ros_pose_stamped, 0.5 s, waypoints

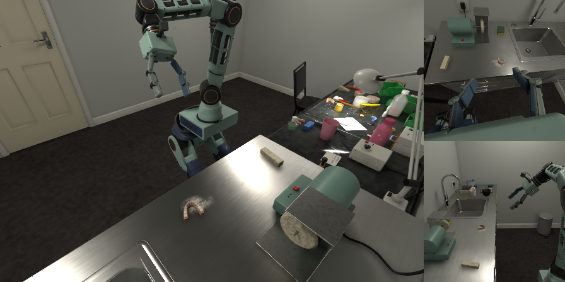R 245 -356 277, 68 -18 -71, 4 -96 27, 97. Camera 782 -690 550, -58 55 -60, 68 74 2
pose: {position: {x: 0.2454, y: -0.3565, z: 0.2768}, orientation: {x: 0.922, y: 0.068, z: 0.360, w: 0.122}}
gripper: {position: 0.0969}

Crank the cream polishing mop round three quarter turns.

pose: {position: {x: 0.3757, y: -0.3588, z: 0.2669}, orientation: {x: 0.928, y: 0.046, z: 0.360, w: 0.088}}
gripper: {position: 0.0754}
